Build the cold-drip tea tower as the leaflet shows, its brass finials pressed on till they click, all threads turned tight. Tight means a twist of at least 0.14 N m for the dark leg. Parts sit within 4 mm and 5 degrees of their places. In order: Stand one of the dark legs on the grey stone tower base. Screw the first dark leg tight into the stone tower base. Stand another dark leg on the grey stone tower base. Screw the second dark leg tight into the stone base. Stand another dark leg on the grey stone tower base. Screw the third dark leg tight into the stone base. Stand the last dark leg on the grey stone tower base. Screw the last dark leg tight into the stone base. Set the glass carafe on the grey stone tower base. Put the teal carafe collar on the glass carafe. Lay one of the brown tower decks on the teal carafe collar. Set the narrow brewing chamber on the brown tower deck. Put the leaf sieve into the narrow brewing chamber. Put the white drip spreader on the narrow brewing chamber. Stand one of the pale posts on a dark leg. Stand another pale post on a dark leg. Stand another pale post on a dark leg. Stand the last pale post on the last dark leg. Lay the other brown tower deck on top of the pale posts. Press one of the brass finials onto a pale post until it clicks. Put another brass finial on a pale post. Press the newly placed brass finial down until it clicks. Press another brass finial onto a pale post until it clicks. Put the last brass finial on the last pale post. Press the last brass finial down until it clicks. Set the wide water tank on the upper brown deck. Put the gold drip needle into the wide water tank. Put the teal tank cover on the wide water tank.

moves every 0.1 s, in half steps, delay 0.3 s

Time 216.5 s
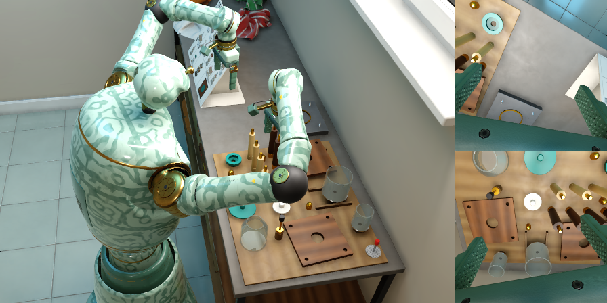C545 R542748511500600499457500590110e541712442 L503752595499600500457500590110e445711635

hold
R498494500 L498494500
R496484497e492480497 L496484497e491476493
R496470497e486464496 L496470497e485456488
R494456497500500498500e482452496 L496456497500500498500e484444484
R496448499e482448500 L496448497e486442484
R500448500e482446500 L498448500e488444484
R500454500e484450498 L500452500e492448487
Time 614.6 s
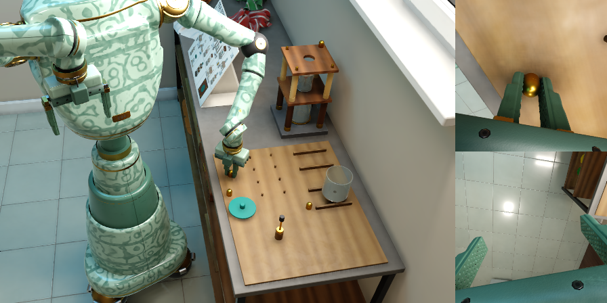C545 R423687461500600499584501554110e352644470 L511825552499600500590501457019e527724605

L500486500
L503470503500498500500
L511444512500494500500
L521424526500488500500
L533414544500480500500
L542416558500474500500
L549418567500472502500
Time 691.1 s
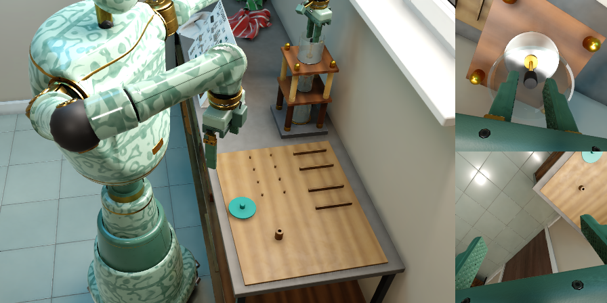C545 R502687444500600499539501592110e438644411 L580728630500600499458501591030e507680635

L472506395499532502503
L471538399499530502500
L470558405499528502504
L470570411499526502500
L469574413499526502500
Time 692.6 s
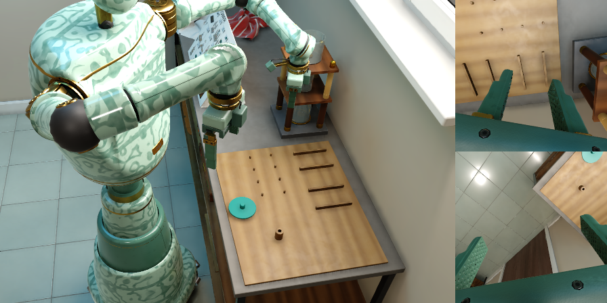C545 R502687444500600499539501592110e438644411 L556759566500600501522499597043e518689623

L454574424500522500500
L452574425500522500500
L451572427498522499500
L449572427498522499500
L448574428498522499500
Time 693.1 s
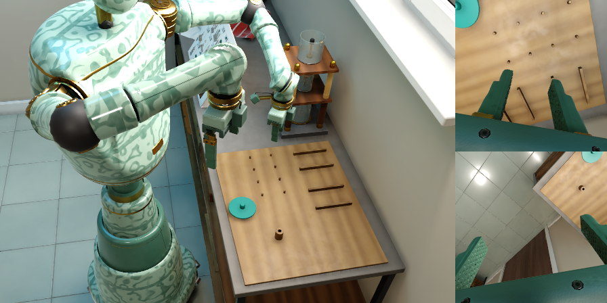C545 R502687444500600499539501592110e438644411 L545778546500600501542499591043e524699609

L448574428498522499500
L448574430501522498500e499548425
L448572430501522498500e494548422
L451572438498518499500e486550430
L459568450498516499500
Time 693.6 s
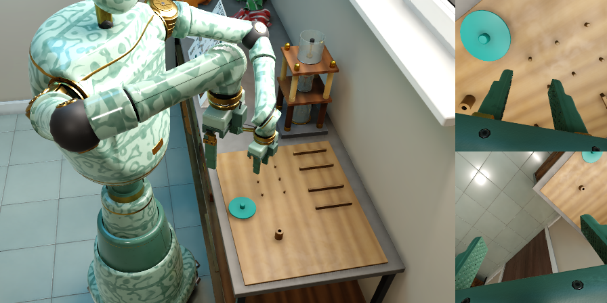C545 R502687444500600499539501592110e438644411 L531797527500600500559500581043e526712590

L473552466498510499500
L484534481500506500500
L494516493
hold
hold
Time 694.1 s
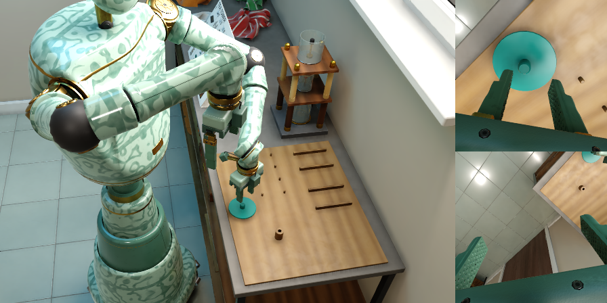C545 R502687444500600499539501592110e438644411 L521814514500600500570500572043e522723576

hold
L500500500
L500506500
L498514499
L498524499
L498532499
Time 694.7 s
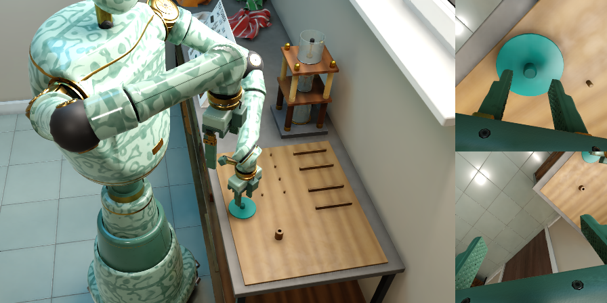C545 R502687444500600499539501592110e438644411 L521815514500600501570500571043e522724576

L499532502
L499526502
L500516500
L498508499498500499500
hold
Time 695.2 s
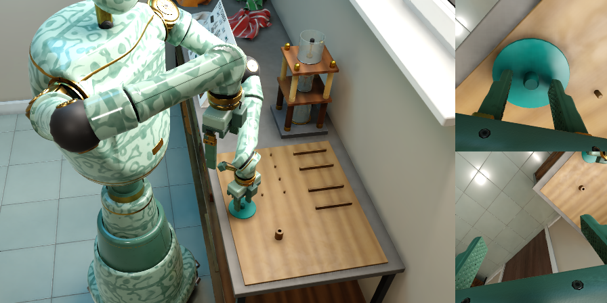C545 R502687444500600499539501592110e438644411 L520823514500600501570500571043e519728574

hold
L500498500500500500465
hold
hold
hold
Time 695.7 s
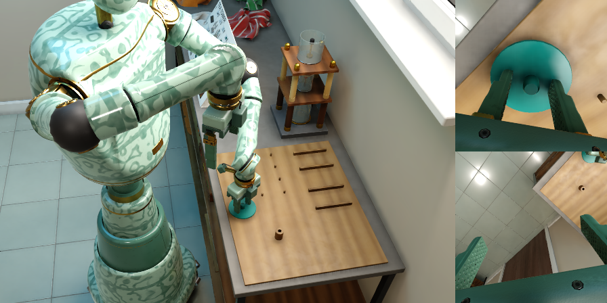C545 R502687444500600499539501592110e438644411 L520824513500600500570500571032e518728574

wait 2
L501486503
L502470505
L510446513500496500500
L517428522500492500500
L532418540500488500500
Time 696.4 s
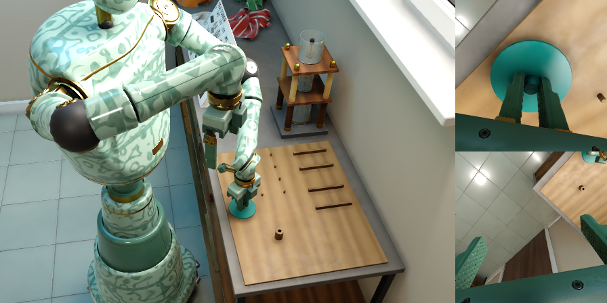C545 R502687444500600499539501592110e438644411 L521822514500600500570500571017e520727575

L543420555502484501500
L548422564502480501500
L549422566500480500500
L549422568500480500500
L549422568499478502500
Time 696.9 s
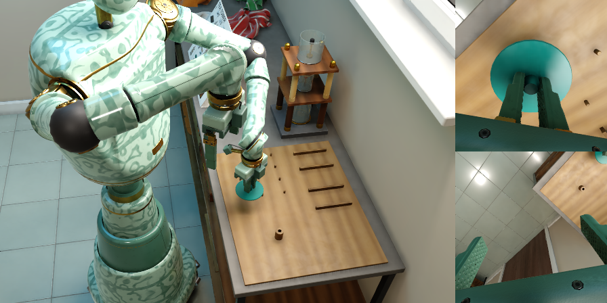C545 R502687444500600499539501592110e438644411 L528803523501600500563500578017e525714589

L548424570501478503500e495444562
L548424570502478501500e492442559
L547422572502478501500
L545424573500478500500
L543422572500478500500
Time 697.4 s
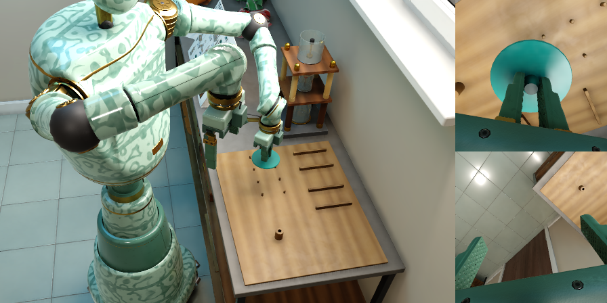C545 R502687444500600499539501592110e438644411 L541784540500600500547500588017e525700607

L543424572500478500500
L542422574502478501500
L539422575502478501500
L539424575500478500500
L537424575500478500500
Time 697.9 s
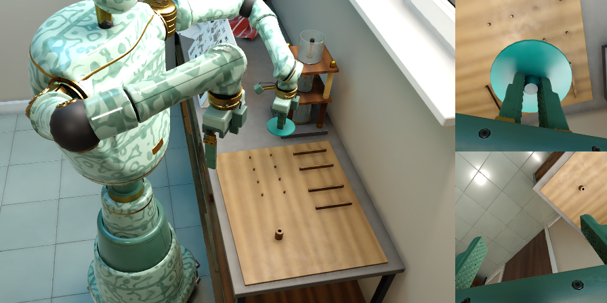C545 R502687444500600499539501592110e438644411 L552764559501600499529500596017e518690622

L537424577500478500500
L535424576502476501500
L532422577502476501500
L532422579500476500500
L530424578500478500500
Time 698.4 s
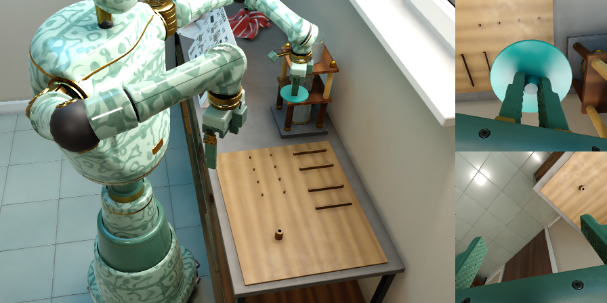C545 R502687444500600499539501592110e438644411 L562744578501600499510501599017e512683631

L529424580502476501500
L528428582502474501500
L528438588500474500500
L527458596500472500500
L526480604502468501500
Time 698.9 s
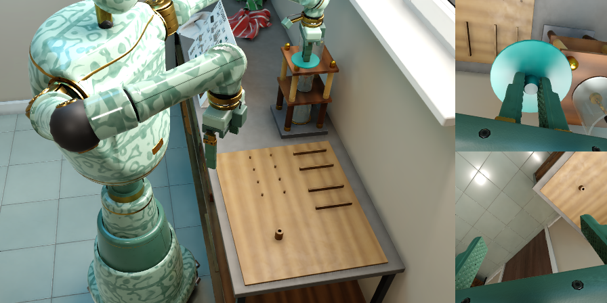C545 R502687444500600499539501592110e438644411 L571725598500600500489500599017e508679634

L525500602503470499500
L521510590501474498500
L515512566501480498500
L507508542503488499500
L504504519503494499500
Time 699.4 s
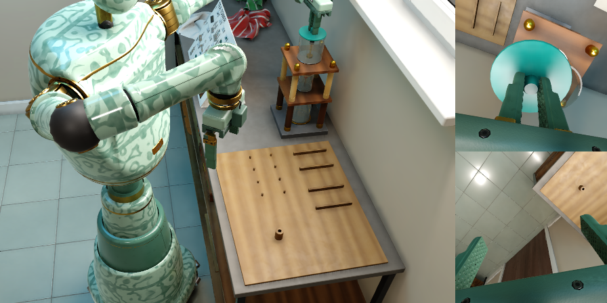C545 R502687444500600499539501592110e438644411 L578718623500600499464501593017e508678635

hold
hold
hold
hold
L500502500
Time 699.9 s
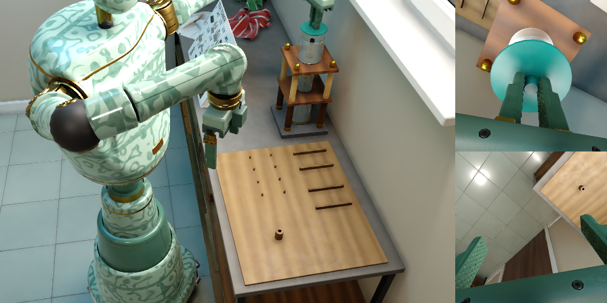C545 R502687444500600499539501592110e438644411 L579720631501600500457500590017e508678634

L500506500
L498508499
L498508499
L498510499
L500510500
L500510500
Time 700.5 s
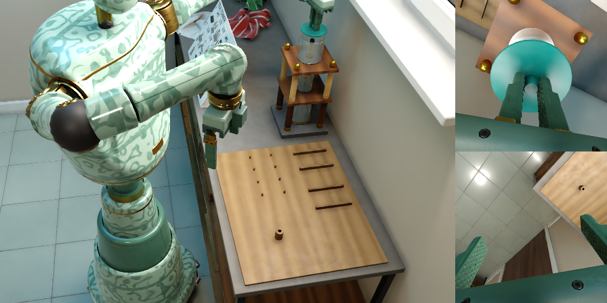C545 R502687444500600499539501592110e438644411 L579722631500600500457500590017e508679635

L500508500
L498510499
L498510499
L500510500
L500508500
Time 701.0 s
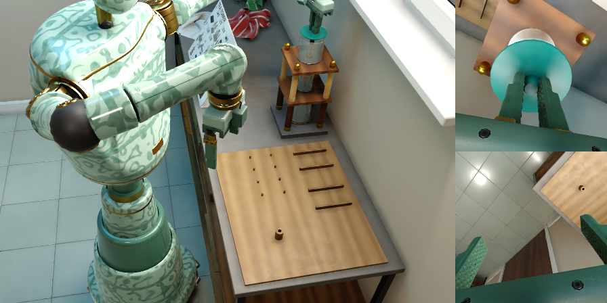C545 R502687444500600499539501592110e438644411 L580725631500600500457500590017e508680635

L500508500
L498508499
L498510499
L498508499
L500498500
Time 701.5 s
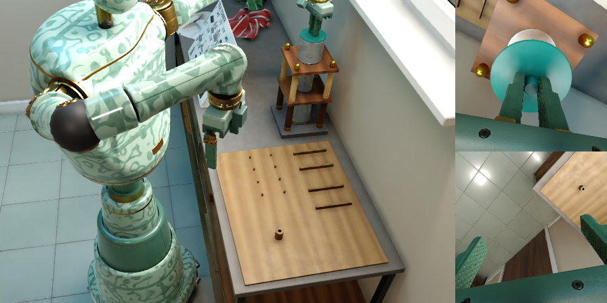C545 R502687444500600499539501592110e438644411 L580727631500600500457500590017e508681635

hold
hold
hold
hold
hold
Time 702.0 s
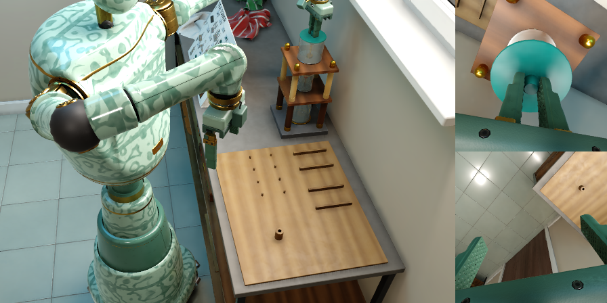C545 R502687444500600499539501592110e438644411 L580728631500600500457500590017e508681635

L497500501500500500519
hold
hold
hold
hold
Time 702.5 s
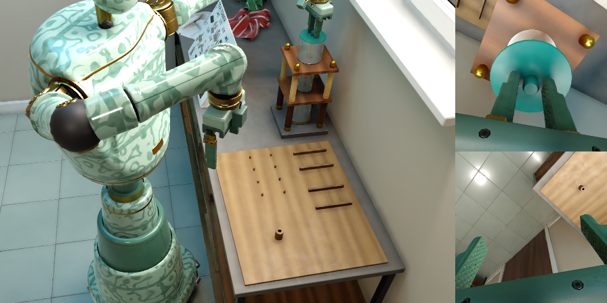C545 R502687444500600499539501592110e438644411 L580728631500600500457500590036e507681635

hold
L498488499
L498472495
L494452483500504500500
L487440467500508500507
L478454440502512501500
L471476414501516503513
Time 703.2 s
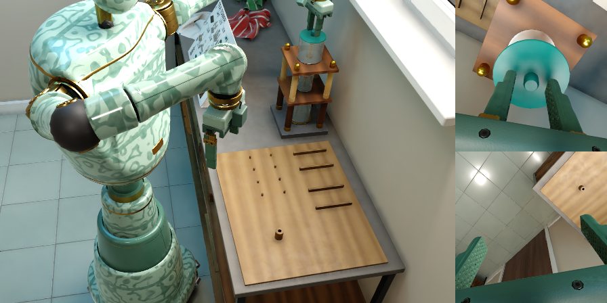C545 R502687444500600499539501592110e438644411 L579723629501600500458500591036e508680635

L468502400499520502500
L469516398499522502512
L469526398499522502500
L468528400499520502500
L467530397497520501500
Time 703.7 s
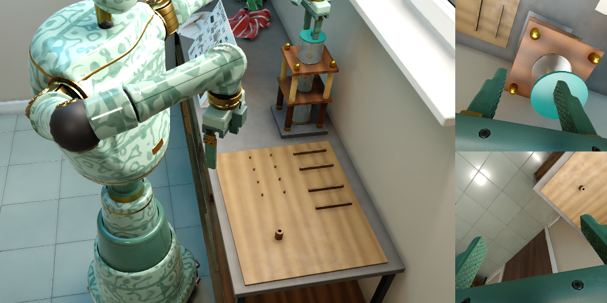C545 R502687444500600499539501592110e438644411 L572718608500600501472499596068e507678635

L468530400497520501500
L472526407499520502500
L475524420500516500503
L482516441498512499500
L487510463497508501500
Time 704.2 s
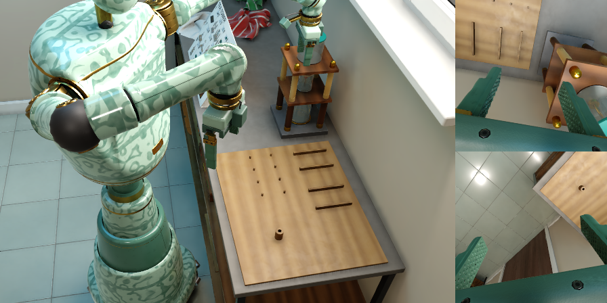C545 R502687444500600499539501592110e438644411 L564725583500600501489499599068e511679631

L494504483
hold
hold
hold
hold
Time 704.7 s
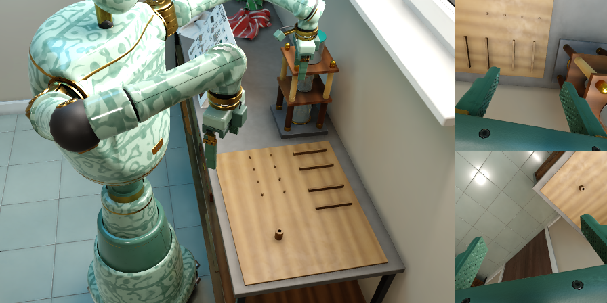C545 R502687444500600499539501592110e438644411 L562728574499600500495500600071e514680628

hold
hold
hold
hold
hold
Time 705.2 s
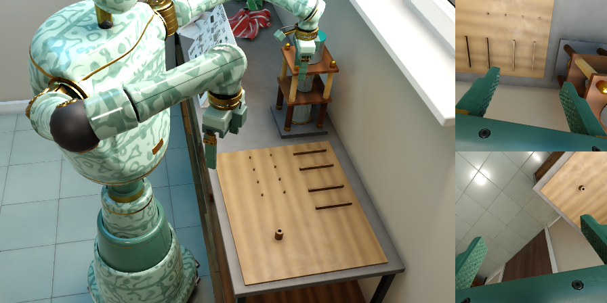C545 R502687444500600499539501592110e438644411 L562728574499600500495500600071e514680628

hold
hold
hold
hold
hold
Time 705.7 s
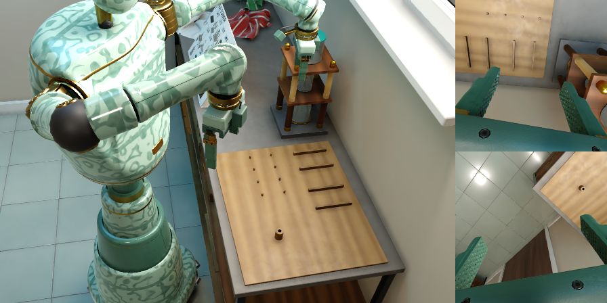C545 R502687444500600499539501592110e438644411 L562728574499600500495500600071e514680628

done
